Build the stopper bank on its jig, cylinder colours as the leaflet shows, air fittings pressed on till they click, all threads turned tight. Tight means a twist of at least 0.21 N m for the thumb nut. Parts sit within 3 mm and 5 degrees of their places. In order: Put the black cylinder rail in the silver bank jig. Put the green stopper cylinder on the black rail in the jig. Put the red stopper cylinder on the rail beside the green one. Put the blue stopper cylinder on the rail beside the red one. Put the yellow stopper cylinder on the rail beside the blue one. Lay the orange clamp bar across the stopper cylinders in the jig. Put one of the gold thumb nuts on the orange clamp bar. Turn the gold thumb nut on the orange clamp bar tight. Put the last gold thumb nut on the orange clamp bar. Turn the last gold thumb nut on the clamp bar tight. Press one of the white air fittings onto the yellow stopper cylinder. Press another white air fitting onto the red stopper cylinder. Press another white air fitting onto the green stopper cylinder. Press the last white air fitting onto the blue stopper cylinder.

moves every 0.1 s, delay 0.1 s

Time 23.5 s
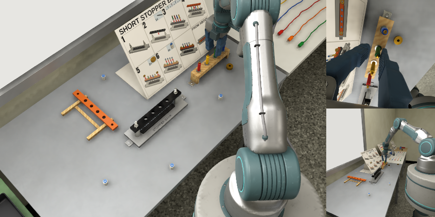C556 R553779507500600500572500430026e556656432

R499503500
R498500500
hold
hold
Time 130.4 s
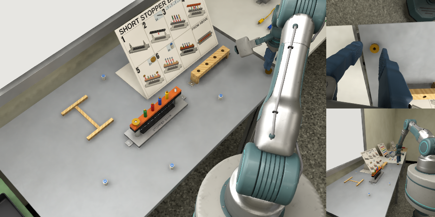C556 R603787496500600500411500455042e585657429

R500519499
R500517499501499500500
R500513499
R501507499
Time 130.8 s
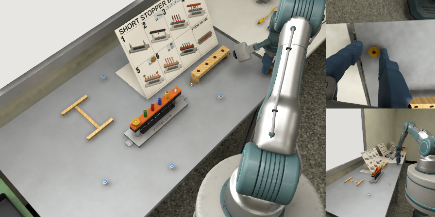C556 R603795496500600500411500455042e585663432

R502503499
hold
R500499499
R499499499500500500460
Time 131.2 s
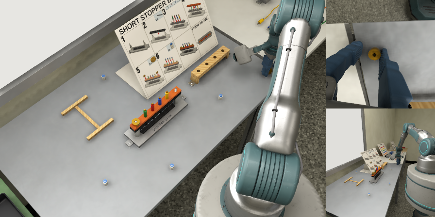C556 R604797497500600500411500454042e586665433

R500499499500500500460
R500498499500500500460
R500498499500500500464
hold
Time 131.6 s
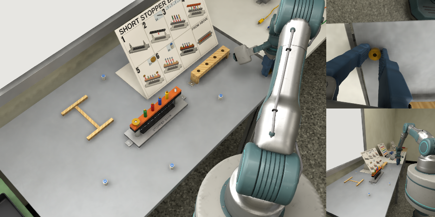C556 R604797497500600500411500454026e586665433

hold
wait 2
R499492499
R498486498501497500500
R491479494500491500500
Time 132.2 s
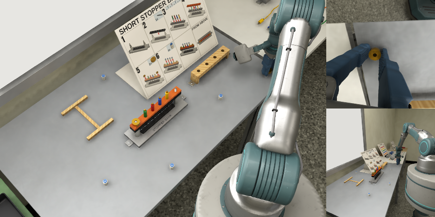C556 R604795497500600500411500454026e586664433

R481476489500484500500
R468475484500475500500
R457478479499468500500
R452482476499462500500
